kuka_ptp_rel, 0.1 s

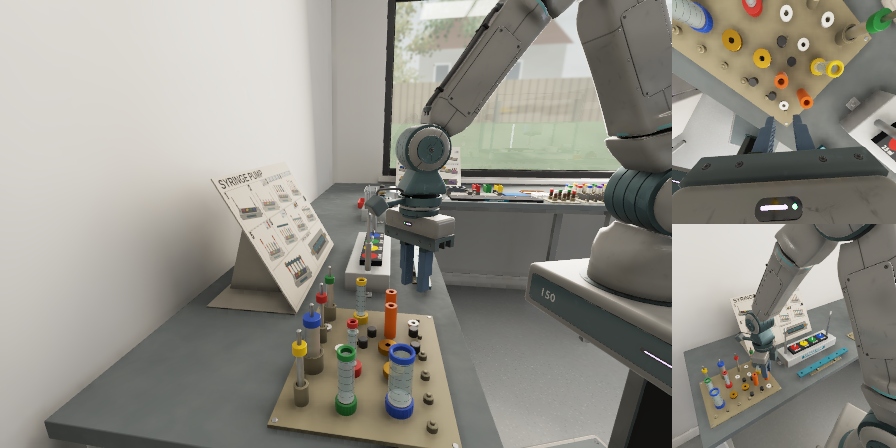R joints 13 21 5 124 -3 36 -30, 456 -59 95, -1 0 -100, 41 -91 0, 25. Torso joints 491. Camera 679 421 338, -17 -95 -26, -98 18 -1

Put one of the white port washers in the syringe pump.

PTP_REL {A1 0.04, A2 0.19, A3 -0.03, A4 0.20, A5 -0.04, A6 -0.39, A7 -0.03}
